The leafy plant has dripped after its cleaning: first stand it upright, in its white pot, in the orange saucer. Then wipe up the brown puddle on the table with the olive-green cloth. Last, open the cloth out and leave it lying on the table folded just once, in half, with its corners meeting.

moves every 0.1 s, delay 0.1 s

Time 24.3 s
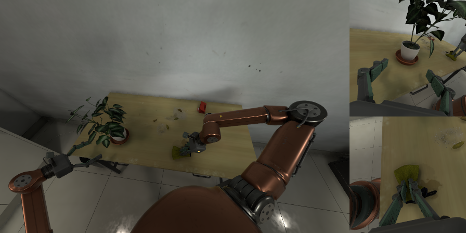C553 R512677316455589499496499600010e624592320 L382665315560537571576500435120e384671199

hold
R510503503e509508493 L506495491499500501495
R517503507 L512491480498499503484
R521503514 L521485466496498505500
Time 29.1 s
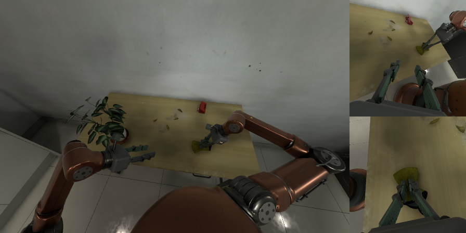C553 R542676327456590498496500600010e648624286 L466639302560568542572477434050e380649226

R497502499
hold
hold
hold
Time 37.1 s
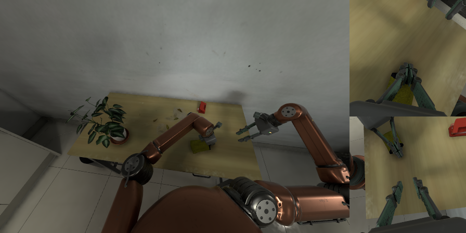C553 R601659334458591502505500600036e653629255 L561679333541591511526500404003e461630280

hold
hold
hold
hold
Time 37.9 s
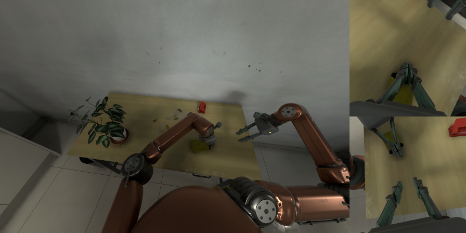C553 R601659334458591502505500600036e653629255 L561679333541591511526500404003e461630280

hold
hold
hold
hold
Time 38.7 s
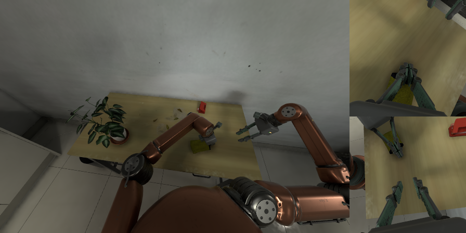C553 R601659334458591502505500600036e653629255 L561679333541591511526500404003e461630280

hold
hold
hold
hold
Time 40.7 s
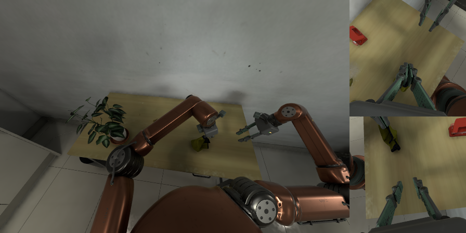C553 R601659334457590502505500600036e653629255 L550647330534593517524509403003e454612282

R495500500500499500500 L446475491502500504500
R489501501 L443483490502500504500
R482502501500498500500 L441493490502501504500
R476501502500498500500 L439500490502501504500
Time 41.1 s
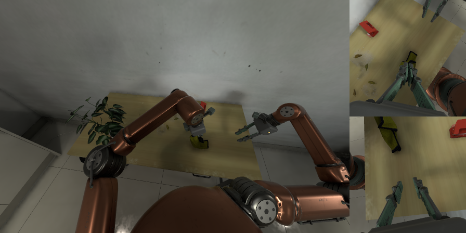C553 R599660335457590501504500600036e653629256 L530638327530593520524513404003e439606280

R471502502500497500500 L440508489502501505500e452511485
R467503502500497500500 L441516490502501505500
R465503502500497500500 L445524490502501505500
R463503503500497500500 L447531491503501504500
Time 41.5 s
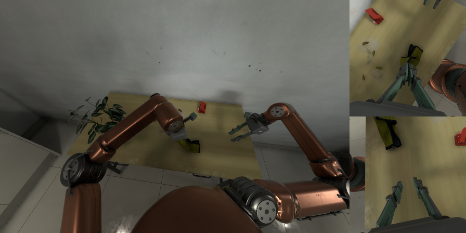C553 R588660335457591500500500600036e653629261 L509641323525594523522518404003e421609275

R463503503500496500500e499494523 L452537492503501504500
R463503503500496500500 L457542493502501504500
R464502502501496500500 L465544494502501504500
R465503502501497500500 L472544495502501504500
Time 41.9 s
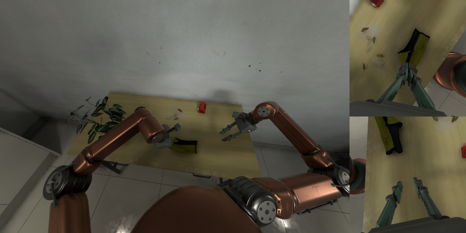C553 R575662336458591498495501600036e652627270 L492654321521594527520523405003e406618266

R468503502500497501500 L479543496502501504500
R472502502500498501500 L484541497502500504500
R478502502500498501500 L488537498502500503500
R483501501 L491529498502500502532
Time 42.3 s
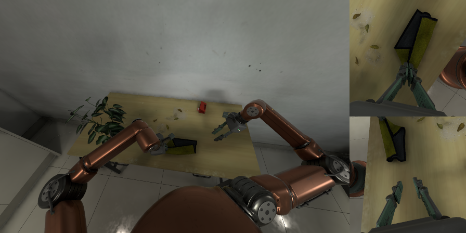C553 R564663337458591496492500600036e650625279 L485670319517594529518526405003e399626260

R490500500 L494517499
hold
hold
hold
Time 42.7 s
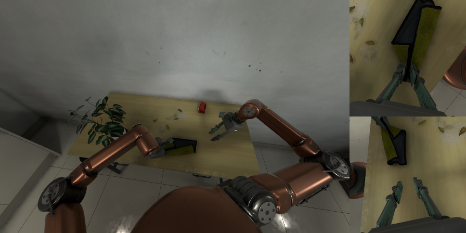C553 R560663337458591496491500600036e649624282 L483676319516594530517528405021e397630257

hold
hold
hold
L501499501
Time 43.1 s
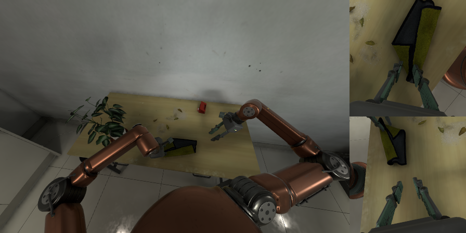C553 R560663337458590496491500600036e649624282 L483676319516594530517528405035e397629258

L504493505
L508484510
L512473518
L515467522e521482519
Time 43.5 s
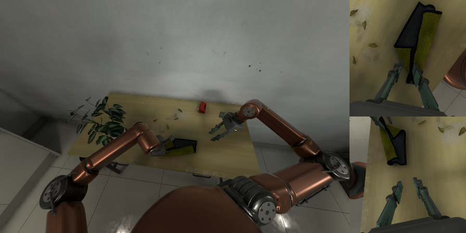C553 R560663337458590496491500600036e650624282 L484673321516594530517528405035e399628259

L515469521
L513475517
L507486510
L503493504
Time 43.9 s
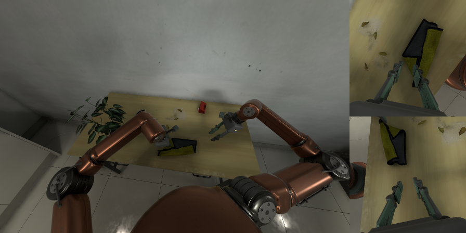C553 R560663337458590496491500600036e649624282 L489663329516594530517527405035e406622266

hold
hold
L500500499500496499500
L501500498500492498500
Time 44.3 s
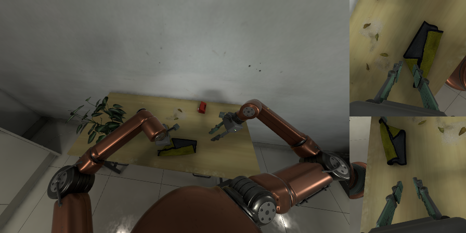C553 R560663337458590496491500600036e649624282 L490662329516594530517527405035e407621266

L503501497500487497500
L504501496500484496500
L505501496500481496500
L504501497500480495500
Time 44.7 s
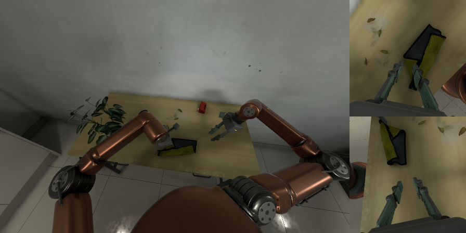C553 R560663337458590496491500600036e649624282 L491662328514593533534526410035e407621267

L504501496500480495500
L504501496500480495500
L504501496499480496500
L505501496499480496497
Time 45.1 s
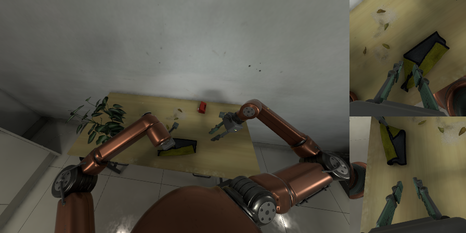C553 R560663337458590496491500600036e650624282 L492663327511593536557523421035e408622267

L505501496500481495500
L504501495500481495500
L504501496500480495500
R498500500500500500497 L504501496499480496500e510506504
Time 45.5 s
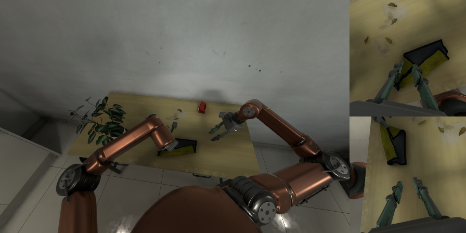C553 R560663337458590496491500600036e650624282 L494663326508592538576519438032e411623268

R491504499500502500500 L504502496500480496500
R481508498500504499494 L504502496500480495500
R470512496500507499500 L504501496500480495500
R462515496500509499492 L504501496500480495500
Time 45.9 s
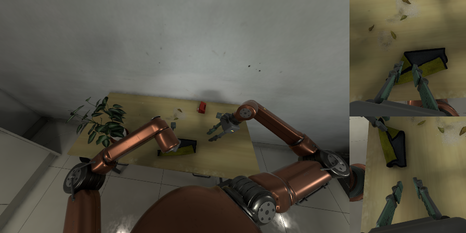C553 R556665337458591497494500600036e649624284 L495664325503592539590514459032e414626270

R459517495500510500500 L505501496500481496500e508496505
R459518495500510500500 L504501496500481496500e506489505
R466519496501508500500 L504501496499480495500e506488505
R474520498501505500500e490484521 L504501495499480495497e507489505
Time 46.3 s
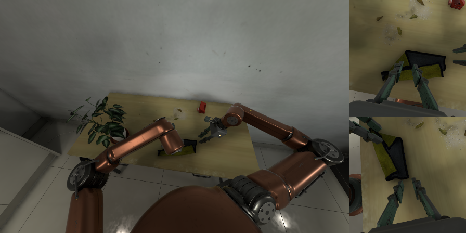C553 R541672336460591502507500600028e646619293 L497664323499592539598509483032e417625272

R483520500 L504501495499480495500e506486505
R489518500 L504501496500481496500e506483505
R494512500 L504501497500484496500e506488504
L503501497500488497500
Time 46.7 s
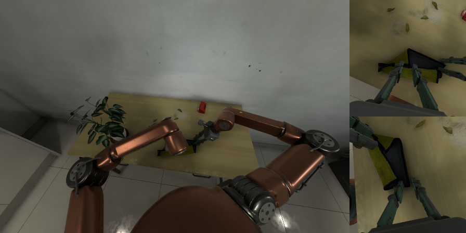C553 R535678336460591504510500600028e642614300 L499665322495593538600502508029e419620273

L501501498500493498500
L500500500
R500504501
R500504501501500500471
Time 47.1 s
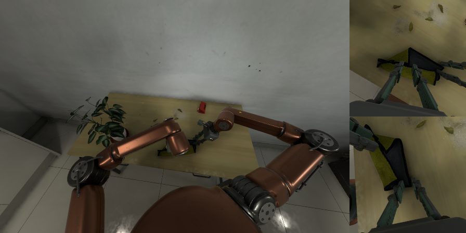C553 R535678336459591503509500600028e642613301 L499665321494593537599500516029e421619274

hold
hold
hold
hold
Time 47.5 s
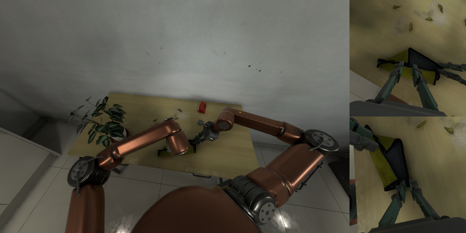C553 R535679336459591503509500600009e642614301 L499665321494593537599500516029e421619274

hold
hold
hold
hold
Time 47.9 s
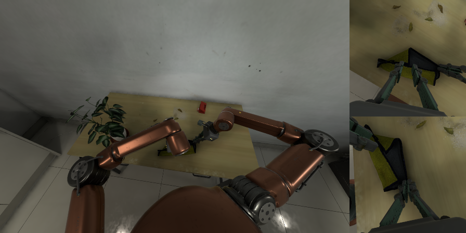C553 R535679336459591504509500600002e642614301 L499665321494593537599500516029e421619274

hold
hold
hold
L500508503500497500500
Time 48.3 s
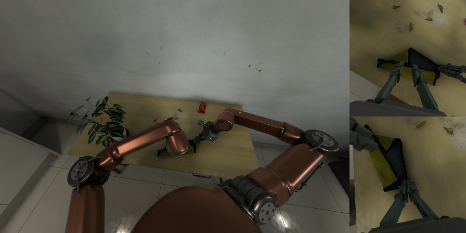C553 R535679336459591504509500600002e642614301 L499665321494593537599500516029e421619274

L501517507500494500500
L501526511500492500500
L501529512500492500500
L500527511500494500500
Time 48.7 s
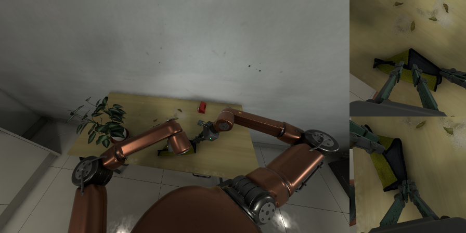C553 R535679336459591504510500600002e642614301 L500671324491593536597500523029e422621275

L499521508
L499512505
hold
hold
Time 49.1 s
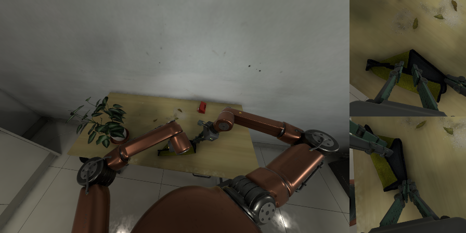C553 R535679336459591504510500600002e642614301 L499678327490593536596500527029e424625275

hold
L500502500500500500490
L500502500500500500490
L500502500500500500490
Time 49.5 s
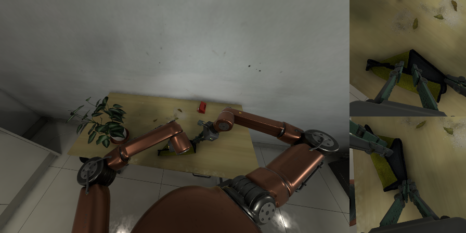C553 R535679336459591504510500600002e642614301 L499678327489593536596501527026e424625275

L500502500500501499490
L500502500500501499491
L500501500500500499493
L500501500500500500500
